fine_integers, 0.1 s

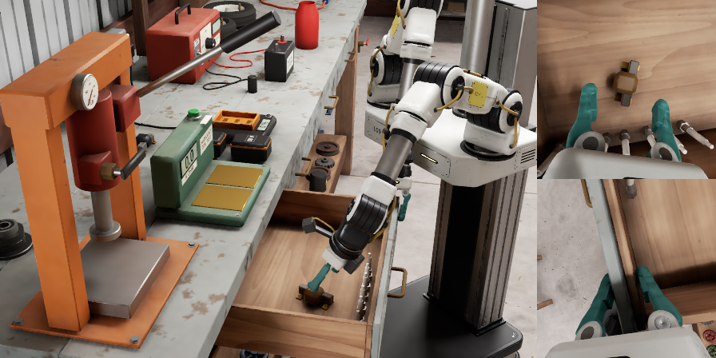R 306 133 83, 35 35 -87, 71 -71 0, 24. L 578 238 76, 21 -39 -90, -92 -40 -4, 72. Camera 1320 1232 964, -46 -75 -47, -85 53 -1
30551,13259,8329,-26408,-10904,-7029,2430,57841,23847,7600,23943,-15824,5846,7200

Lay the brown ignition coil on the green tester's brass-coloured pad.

30524,13281,8329,-26392,-10903,-7040,0,58131,23473,6482,24015,-15717,5856,7200
